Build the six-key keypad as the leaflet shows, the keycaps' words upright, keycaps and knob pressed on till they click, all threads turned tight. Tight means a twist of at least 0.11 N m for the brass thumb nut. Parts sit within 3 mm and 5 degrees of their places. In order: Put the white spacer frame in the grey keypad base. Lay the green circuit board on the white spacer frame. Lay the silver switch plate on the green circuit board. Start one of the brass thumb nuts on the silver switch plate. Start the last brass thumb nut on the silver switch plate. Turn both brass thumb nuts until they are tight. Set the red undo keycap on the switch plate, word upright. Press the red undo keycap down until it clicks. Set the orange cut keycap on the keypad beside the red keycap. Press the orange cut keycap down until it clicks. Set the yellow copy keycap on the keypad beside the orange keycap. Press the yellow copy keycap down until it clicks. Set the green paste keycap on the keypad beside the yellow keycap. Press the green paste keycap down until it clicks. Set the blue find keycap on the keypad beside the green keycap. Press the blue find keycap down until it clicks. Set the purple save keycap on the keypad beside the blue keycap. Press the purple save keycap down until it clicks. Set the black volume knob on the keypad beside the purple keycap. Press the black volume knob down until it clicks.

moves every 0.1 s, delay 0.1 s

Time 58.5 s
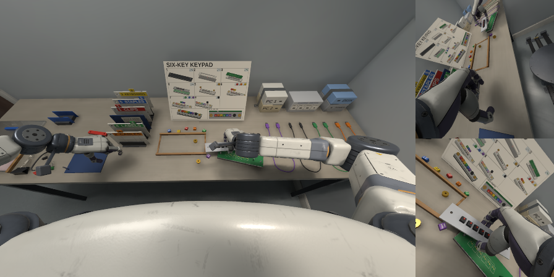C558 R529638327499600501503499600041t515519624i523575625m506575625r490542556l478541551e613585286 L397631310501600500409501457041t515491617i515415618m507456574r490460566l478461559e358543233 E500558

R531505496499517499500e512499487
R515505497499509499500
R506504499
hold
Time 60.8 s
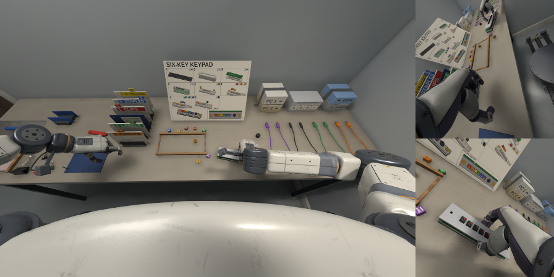C558 R539644317501600500523500597041t515519624i523575625m506575625r490542556l478541551e615589280 L397631309501600500409501458041t515491617i515415618m507456574r490460566l478461559e358543233 E500558

R500504500t502520496i500490499m499489496r500501500
hold
hold
hold
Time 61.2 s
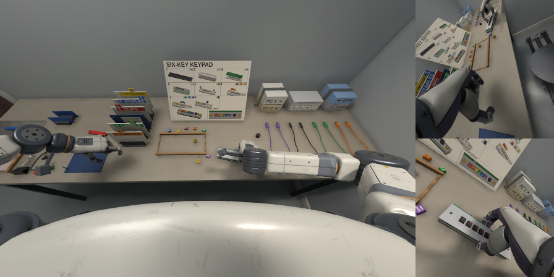C558 R539646317501600500523500597041t515519624i524574626m506574625r490543556l478541551e615590280 L397631309501600500409501458041t515491617i515415618m507456574r490460566l478461559e358543233 E500558

R500500500
hold
hold
R500500500
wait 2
R500500500t500510498i500495499m500495498
Rt501500500i500499500m500499500
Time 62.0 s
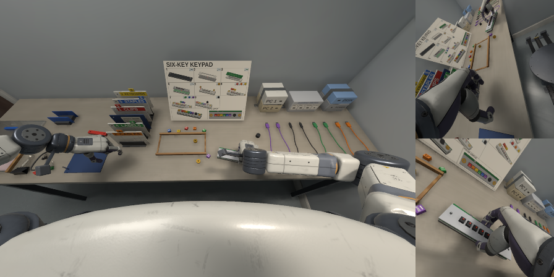C558 R539646317501600500523500597041t515519624i524574626m506574625r490543556l478541551e615590280 L397631309501600500409501458041t515491617i515415618m507456574r490460566l478461559e358543233 E500558

Rt500498500i500502500m500502500
Rt500497500i500505500m500504500
Rt500491500i500511500m500511500r500499502l500499501
Rt500492500i500509500m500509500r500497503l501498505
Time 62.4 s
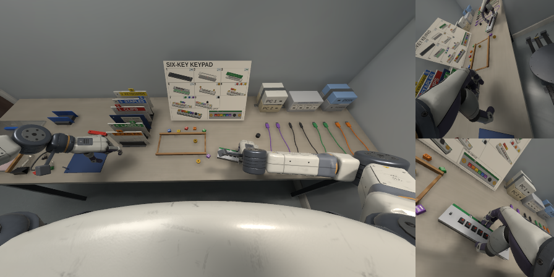C558 R539646317501600500523500597048t515515624i524578626m506578625r490543556l478541551e615590280 L397631309501600500409501458041t515491617i515415618m507456574r490460566l478461559e358543233 E500558

Ri500505500r500498506l500499504
Rt500499500r500499504l500499503
R500496500l501499504
R500490500r500500502l501499504
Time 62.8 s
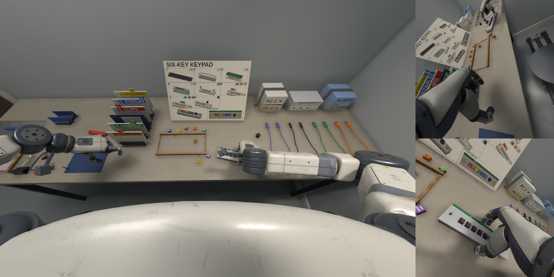C558 R539646317501600500523500597062t515508624i524585626m506585625r490540561l478539555e615590280 L397631309501600500409501458041t515491617i515415618m507456574r490460566l478461559e358543233 E500558

R500484500r500500502
R500482499r500500502e500492506
R500485500r500500502l500500501
R500492500r500500502
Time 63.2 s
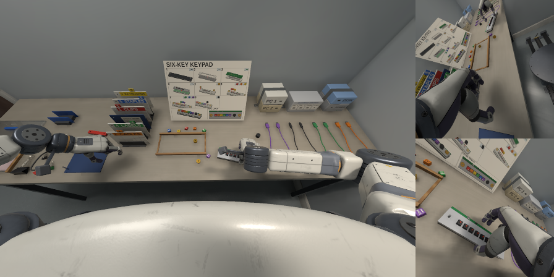C558 R539640317501600500523500597062t515509625i524585626m506585625r490540564l479539559e615587282 L397631310501600500409501458041t515491617i515415618m507456574r490460566l478461559e358543233 E500558

Rr500500502
hold
hold
B500496500
B500484500
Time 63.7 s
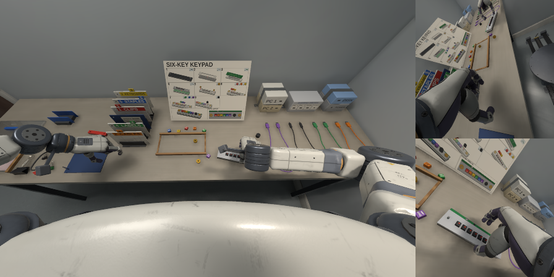C558 R539639317501600500523500597062t515509625i524585626m506585625r490540566l478539559e616587282 L398631309501600500409501458041t515491617i515415618m507456574r490460566l478461559e359543233 E500558

B501468500
L504498500500501501500 B501455500
B501448500
L503498500500500501500 B501448501
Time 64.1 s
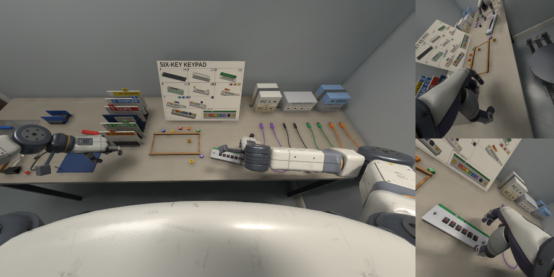C558 R539639317501600500523500597062t515509625i524585626m506585625r490540566l478539559e618587282 L398631309501600500409501458041t515491617i515415618m507456574r490460566l478461559e361543233 E500558

B500454501
B500467500
B501484500
hold
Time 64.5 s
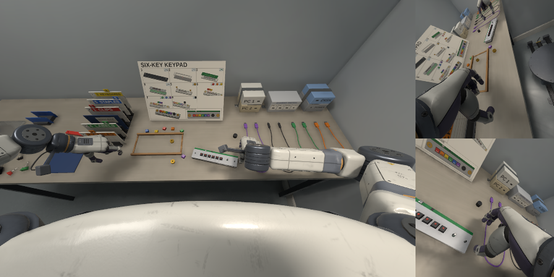C558 R538639317501600500523500597062t515509625i524585626m506585625r490540566l478539559e614587282 L397631310500600500409500458041t515491617i515415618m507456574r490460566l478461559e357543234 E500558

hold
hold
hold
hold
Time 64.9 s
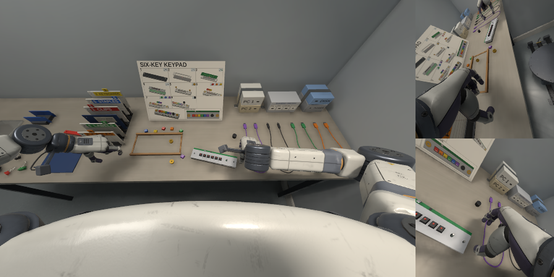C558 R539638317501600500523500597062t515509625i524585626m506585625r490540566l478539559e616587282 L398631310500600500409500458041t515491617i515415618m507456574r490460566l478461559e359543233 E500558

hold
hold
hold
hold
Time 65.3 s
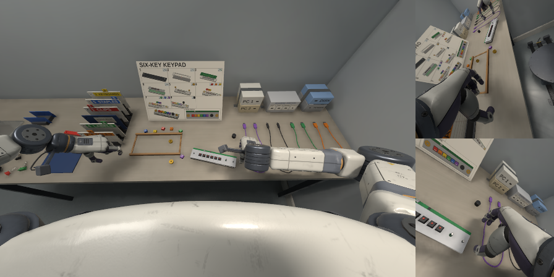C558 R539639317501600500523500597062t515509625i524585626m506585625r490540566l478539559e615587282 L398631309500600500409500458041t515491617i515415618m507456574r490460566l478461559e358543233 E500558

hold
R495500500500495500500t500502500i500498500m501498501
R486500500500489500500t500512500i500489500m501488501
R473500500500479500500i500489500m500488500
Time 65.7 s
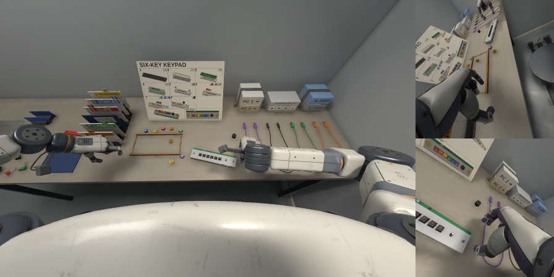C558 R537639317501600500519500598059t515510625i524584626m506584625r490540566l478539559e615587283 L397631309500600500409500458041t515491617i515415618m507456574r490460566l478461559e358543233 E500558

R461500500500470500500t500511500i500488500m500487500
R450500499500460500500t500510500i500494500m500494500e487494520
R443500499500455501500t500503500i500493500m500495500e483490525
R440500499500452501500t500504500m500496500e479488529
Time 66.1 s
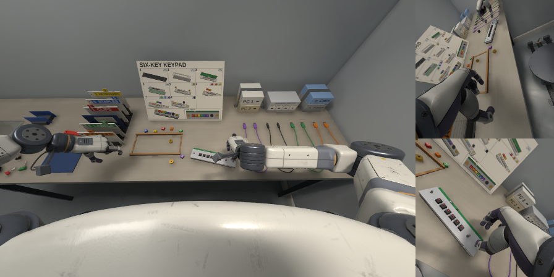C558 R521639317502600500475500597031t515524625i524571626m506570626r490540566l478539559e609585290 L397631310500600500409500458041t515491617i515415618m507456574r490460566l478461559e358543233 E500558

R439500499499451501500t500502499i499497499m500497499e474486532
R439499499499451501500t500510497i499495498m500494498r500500498l501501499e468482535
R439499500499452501500t500501500i500499500m500499500r500501500l501500500e462477537
R439499500500451501500r500500501e453471540
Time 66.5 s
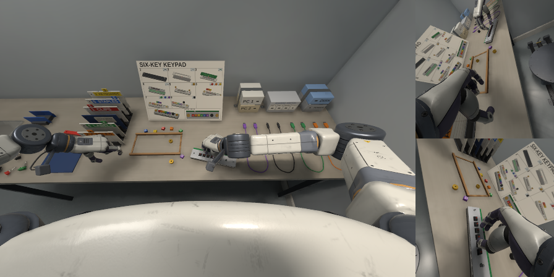C558 R497639317501600500421501561019t515530623i523565624m506564624r490540565l479539559e597578304 L397631310500600500409500458041t515491617i515415618m507456574r490460566l478461559e358543233 E500558

R440500500500452501500m500502501r500500501
R443500500499455501500
R447500500499459501500
R451501501500461501500
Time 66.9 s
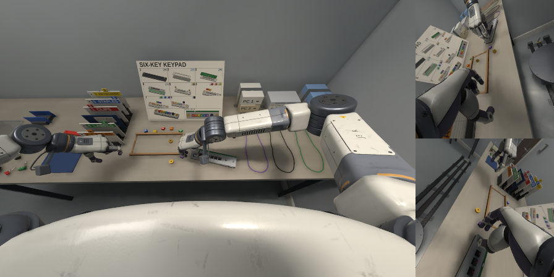C558 R475639317501600500400501503024t515527624i524566625m506566625r490540566l479539560e574566317 L397631309500600500409500458041t515491617i515415618m507456574r490460566l478461559e358543233 E500558

R453505500500463501500
R459507499499468501500
R471506498499477501500
R484504499500487501500
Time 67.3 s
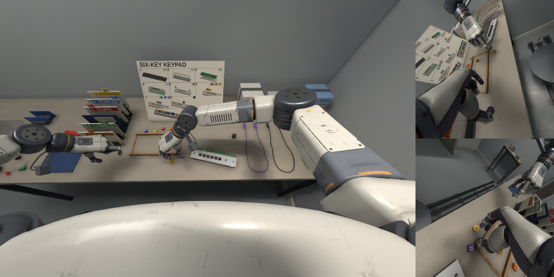C558 R457641317500600500409500458024t515527624i524566625m506566625r490540566l479539560e554572318 L398631309500600500409500458041t515491617i515415618m507456574r490460566l478461559e358543233 E500558

R494502500501494501500
hold
hold
hold
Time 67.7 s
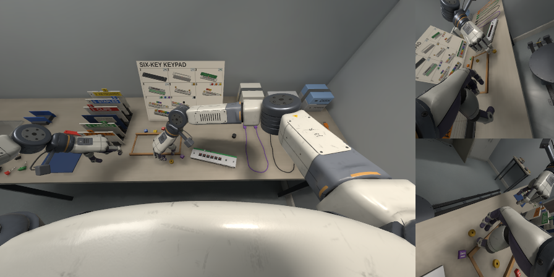C558 R455642317499600500413500450024t515527624i524566625m506566625r490540566l479539560e552573317 L397631310500600500409500458041t515491617i515415618m507456574r490460566l478461559e358543233 E500558

hold
R501502498
R503505496500500499500
R505510493
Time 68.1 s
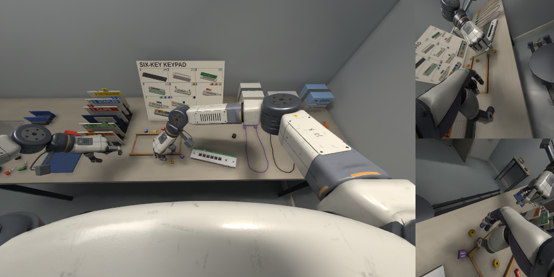C558 R455642316500600500413500450024t515527624i524566625m506566625r490540566l479539560e552574317 L398631309500600500409500458041t515491617i515415618m507456574r490460566l478461559e358543233 E500558

R506513492
R505516493
R503516496
R501512498
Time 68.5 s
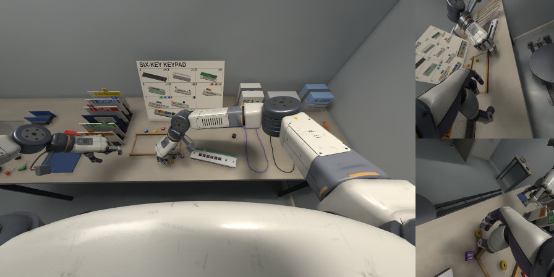C558 R457647314500600500413500450024t515527624i524566625m506566625r490540566l479539560e553577316 L397631309500600500409500458041t515491617i515415618m507456574r490460566l478461559e358543233 E500558

R500508500
hold
hold
hold
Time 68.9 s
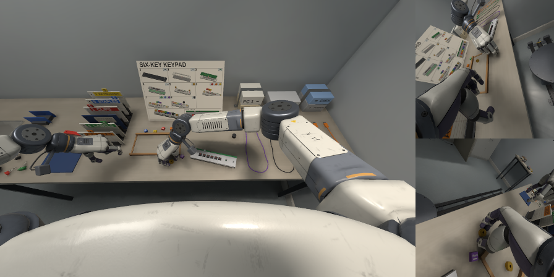C558 R457650313500600500413500450024t515527624i524566625m506566625r490540566l479539560e553578315 L397631309500600500409500458041t515491617i515415618m507456574r490460566l478461559e358543233 E500558

Rt500506500i500495500m500495500
hold
Rt500506500i500494500m500495500
Rt500503500i500494500m500494500
Rt500503499i500498499m500498499
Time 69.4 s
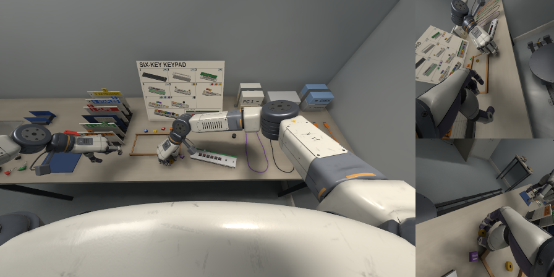C558 R457650313500600500413500450015t515531625i524561626m506561626r490540566l479539560e553578315 L397631309500600500409500458041t515491617i515415618m507456574r490460566l478461559e358543233 E500558

Rt500509497i499497498m500497498r500500498l500501499
Rt501515495i499496498m500496497r500500497l500500497
Rt501515495i498494498m499494497r500500497
Ri498493498m499493497r500500497l501500497
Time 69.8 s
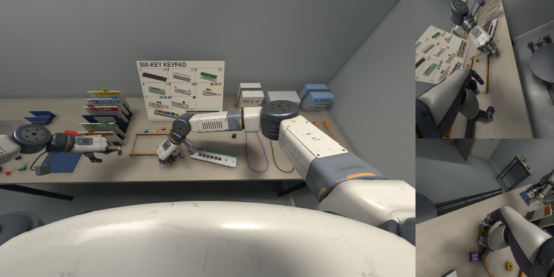C558 R457650313500600500413500450012t515533624i524561625m507561625r490540564l479539558e553578315 L397631309500600500409500458041t515491617i515415618m507456574r490460566l478461559e358543233 E500558

R500497500r500500497
R501493500500499500500i499492497r500500497l501501498
R507486499500494500500r500500497l500500498
R517481498500487500500e510489504
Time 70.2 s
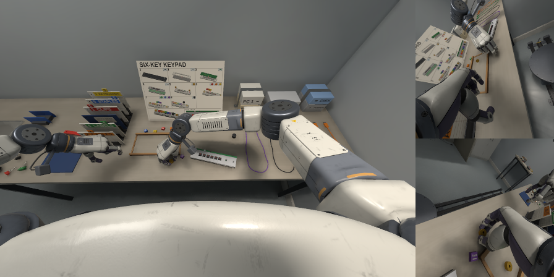C558 R457648313500600500414500449012t515534624i524560625m506561625r490540560l479540555e554577316 L397631309500600500409500458041t515491617i515415618m507456574r490460566l478461559e358543233 E500558

R532476498500474500500i499493498r500501497l500500498e516488504
R546476497500463500500e519487504
R557480496499453500500e519488503
R565486495499447499500r499501499l500501499e517487503
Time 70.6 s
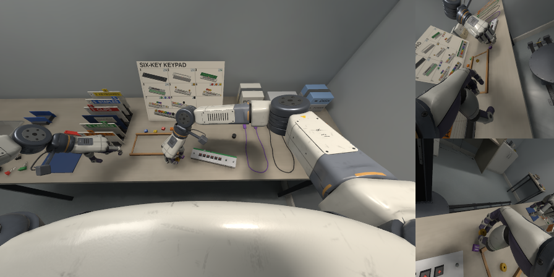C558 R471640312500600501439501421012t515534624i524560625m506561625r490541557l479540552e561572317 L397631309500600500409500458041t515491617i515415618m507456574r490460566l478461559e358543233 E500558

R568493495499444499500e516488502
R568497495499444499500e515487502
R569499495499444499500r500501499l500501499e516485502
R568500495500444499500
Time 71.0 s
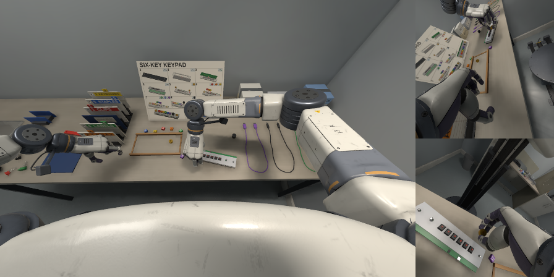C558 R497637310499600501509501400012t515534624i524560625m506561625r490542557l478541552e568567318 L398631309500600500409500458041t515491617i515415618m507456574r490460566l478461559e358543233 E500558

R564500495500447499500
R558501496500452498500
R545502497499463498500e517486499
R531503497499474498500
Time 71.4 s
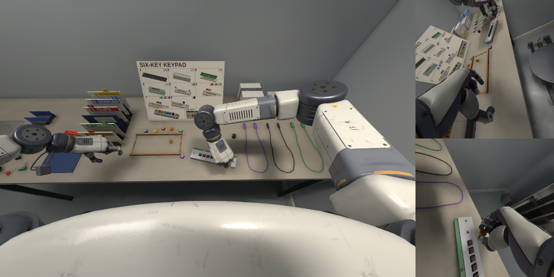C558 R521637308499600500570501429012t515534624i524560625m506561625r490542556l478541551e577562318 L397631310500600500409500458041t515491617i515415618m507456574r490460566l478461559e358543233 E500558

R517504499500486499500
R507504500
hold
R500501500
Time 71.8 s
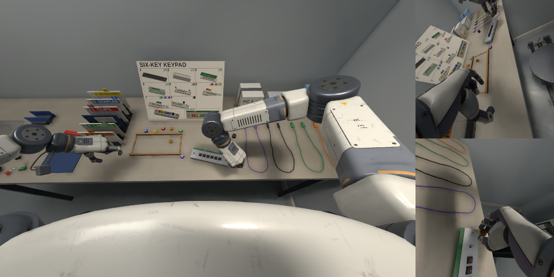C558 R528638308500600500581500442012t515534624i524560625m506561625r490542556l478541551e579560317 L397631310500600500409500458041t515491617i515415618m507456574r490460566l478461559e358543233 E500558

hold
hold
Ri498492497r500501500
hold
hold
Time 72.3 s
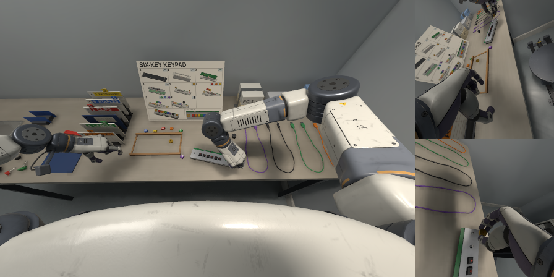C558 R527638308500600500581500442012t515534624i524560625m506560625r490543556l478541551e579560317 L397631309500600500409500458041t515491617i515415618m507456574r490460566l478461559e358543233 E500558

R501501502
R502503505
R504507508
R505509509
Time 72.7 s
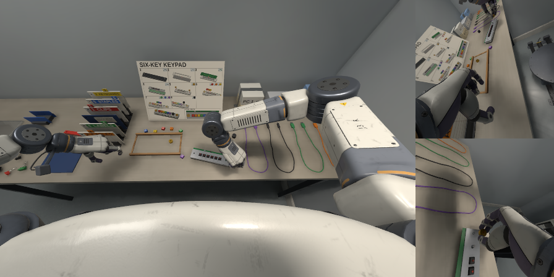C558 R528640310500600500581500442012t515534624i524560625m506560625r490543556l478541551e579561317 L397631310500600500409500458041t515491617i515415618m507456574r490460566l478461559e358543233 E500558

R504510507
R502510504
R500508502
R500505501
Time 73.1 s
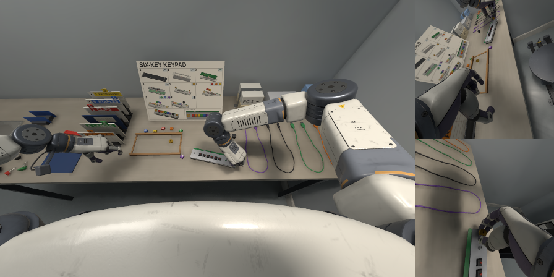C558 R529643311500600500581500442012t515534624i524560625m506560625r490543556l478541551e579563317 L397631309500600500409500458041t515491617i515415618m507456574r490460566l478461559e358543233 E500558

R500502500
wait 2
Lt500501500i500499500m500500501
Lt501505503i502494504m499499512
Lt503512506i505487507m498487534
